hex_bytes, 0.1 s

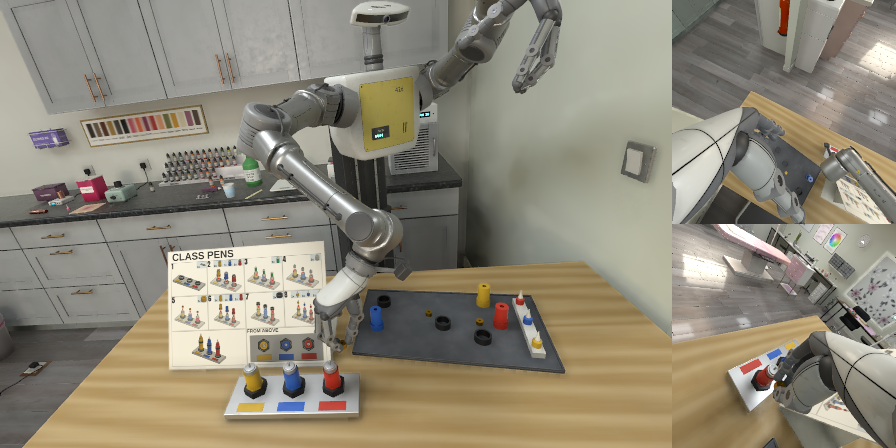R -45 480 518, 0 100 0, -92 0 -38, 6, tips 17 40 133, 26 63 135, 7 62 135, -11 47 60. L 252 7 603, -67 73 13, -52 -59 62, 104, tips 9 10 133, 25 -112 135, 6 -113 135, -11 -113 131. Base. Camera 593, -5 40 91, 99 12 0

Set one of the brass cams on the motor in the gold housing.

7B49047A08017FF79CFFF800800800800800800800800800800800800800800800800800800000800800800800800800800800800800800800800800800
